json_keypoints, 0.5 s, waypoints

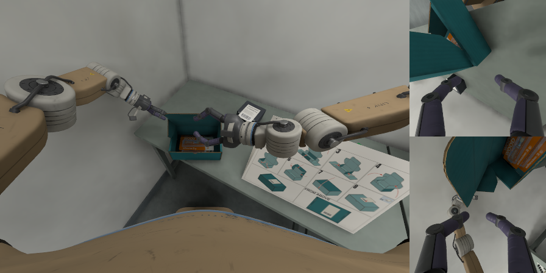R 361 22 268, 44 82 -37, -66 1 -75, 31, tips 0 -24 146, 0 23 147. L 536 183 118, -2 -68 -73, 53 61 -59, 63, tips 0 41 146, 0 -39 147. Base. Head 0 55. Camera 91 0 605, 57 0 -82, 0 -100 0
{"right": {"points": [308.9, -76.8, 312.7, 378.0, 21.4, 287.5, 344.5, 22.0, 249.2], "thumb": [0.0, -24.0, 145.8], "index": [0.0, 23.5, 146.8]}, "left": {"points": [537.8, 265.0, 206.0, 557.6, 208.7, 93.9, 513.6, 157.5, 142.7], "thumb": [0.0, 40.5, 146.2], "index": [0.0, -39.4, 147.0]}, "base": [0.0, 0.0, 0.000], "head": [-0.001, 0.961]}

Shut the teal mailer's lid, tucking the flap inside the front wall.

{"right": {"points": [360.5, -39.5, 299.5, 429.6, 58.2, 273.6, 398.1, 58.3, 236.1], "thumb": [0.0, -23.1, 145.9], "index": [0.0, 22.5, 146.8]}, "left": {"points": [539.5, 211.3, 177.8, 551.4, 135.0, 75.1, 523.1, 87.3, 148.3], "thumb": [0.0, 44.3, 146.2], "index": [0.0, -44.2, 147.0]}}
